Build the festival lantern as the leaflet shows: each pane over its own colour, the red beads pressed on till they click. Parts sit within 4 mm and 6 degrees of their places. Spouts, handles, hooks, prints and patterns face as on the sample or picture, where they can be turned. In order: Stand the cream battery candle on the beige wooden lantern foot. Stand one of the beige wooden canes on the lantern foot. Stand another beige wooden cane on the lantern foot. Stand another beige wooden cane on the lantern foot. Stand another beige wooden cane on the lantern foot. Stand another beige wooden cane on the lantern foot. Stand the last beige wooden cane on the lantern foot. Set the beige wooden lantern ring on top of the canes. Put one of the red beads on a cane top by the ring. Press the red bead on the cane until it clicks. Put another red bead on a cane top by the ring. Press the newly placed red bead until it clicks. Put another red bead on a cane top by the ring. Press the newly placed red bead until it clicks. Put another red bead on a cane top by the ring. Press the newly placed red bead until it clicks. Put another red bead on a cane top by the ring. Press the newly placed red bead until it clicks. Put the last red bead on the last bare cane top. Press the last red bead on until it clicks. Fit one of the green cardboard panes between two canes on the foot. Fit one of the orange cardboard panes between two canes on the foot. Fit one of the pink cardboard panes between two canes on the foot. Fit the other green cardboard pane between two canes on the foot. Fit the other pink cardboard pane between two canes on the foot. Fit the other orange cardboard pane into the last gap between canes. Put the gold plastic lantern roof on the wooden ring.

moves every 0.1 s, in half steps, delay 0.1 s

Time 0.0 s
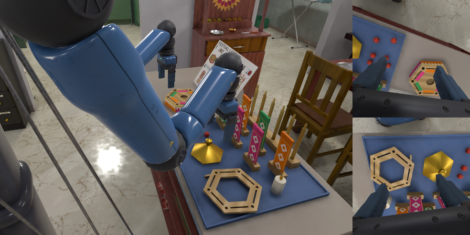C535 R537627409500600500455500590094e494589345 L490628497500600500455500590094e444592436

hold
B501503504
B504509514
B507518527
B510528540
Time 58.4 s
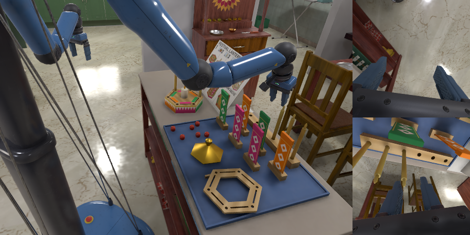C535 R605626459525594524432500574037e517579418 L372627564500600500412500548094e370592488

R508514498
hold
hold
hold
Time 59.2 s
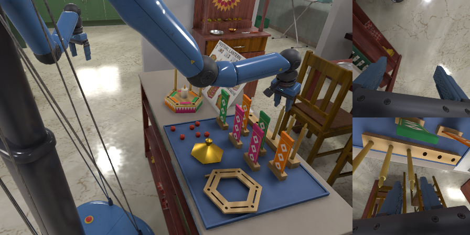C535 R610632457526594523434500575037e519577418 L372627564500600500412500548094e370592488

R511542509
R509538510
R509530508
R506520504
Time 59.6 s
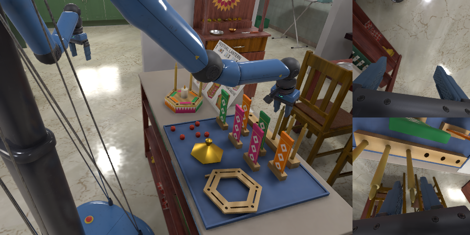C535 R613641460526594523434500575037e523573420 L372627564500600500412500548094e370592488

R501510502
hold
hold
R500498500500500500463
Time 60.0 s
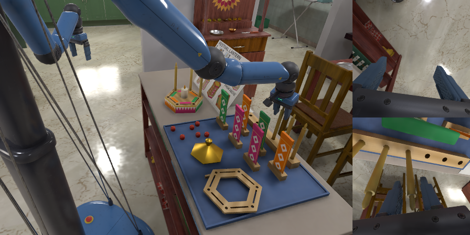C535 R614644460526594523434500575037e525572421 L372627564500600500412500548094e370592488

hold
hold
hold
hold
hold
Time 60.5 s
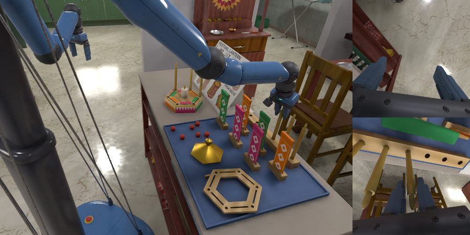C535 R614644460526594523434500575018e525572421 L372627564500600500412500548094e370592488

hold
hold
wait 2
R500484500
R500466500
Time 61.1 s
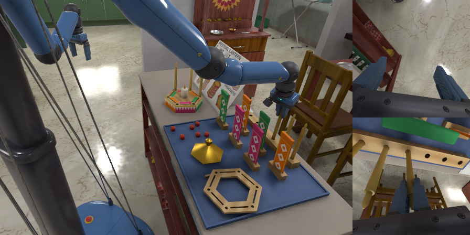C535 R614643460526594523434500575014e525572421 L372627564500600500412500548094e370592488

R497444503
R490430509
R475440533
R458462558
